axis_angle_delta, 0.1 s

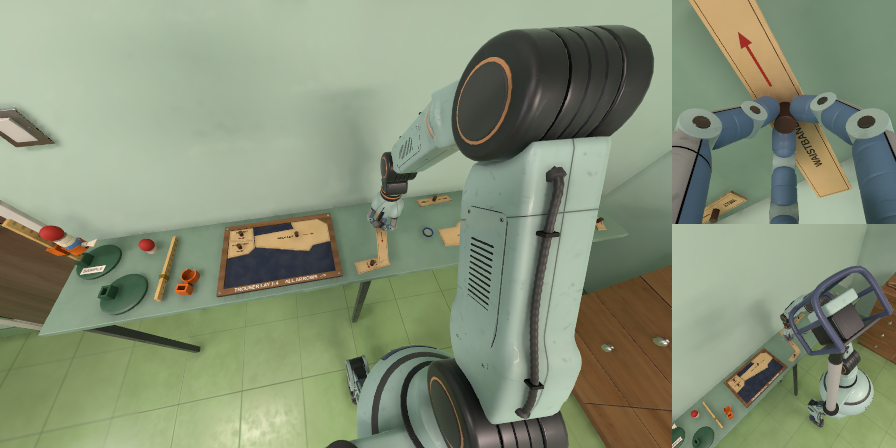R 443 -30 94, 1 -1 -100, 93 35 0, 11, tips 0 -12 147, 12 7 147, -12 7 147. Base. Camera 43 198 713, 57 -10 -82, -17 -98 0

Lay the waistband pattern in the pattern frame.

position: -1.3 6.1 0.0; rotation: 0.04 0.03 1.00 15.5; gripper: 0.0; thumb: 0.0 0.6 -0.3; index: -0.7 -0.4 -0.4; middle: 0.7 -0.4 -0.4
